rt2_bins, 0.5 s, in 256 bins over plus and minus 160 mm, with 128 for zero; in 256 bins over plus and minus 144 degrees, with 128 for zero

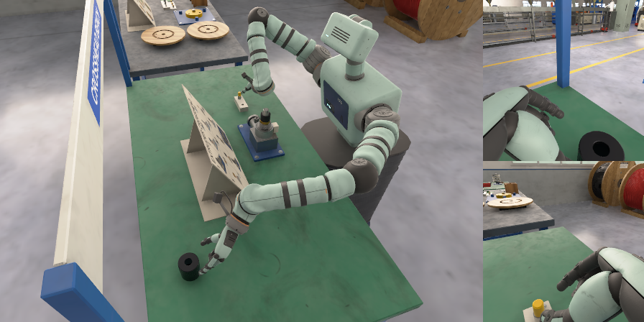R 406 -319 85, 50 -50 -71, -71 -70 0, 16, tips 12 19 104, 13 60 106, 5 36 62. L 773 444 97, 67 -20 -71, -28 -96 0, 48, tips 13 2 105, 13 -80 106, 6 -37 62. Base. Camera 799 834 849, -22 -67 -71, -95 30 1

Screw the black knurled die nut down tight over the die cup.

0 128 128 128 128 128 128 203 128 128 128 128 128 128 128 128 128 136 126 118 128 128 128 104 128 128 128 128 128 128 128 128 128 128 128 128
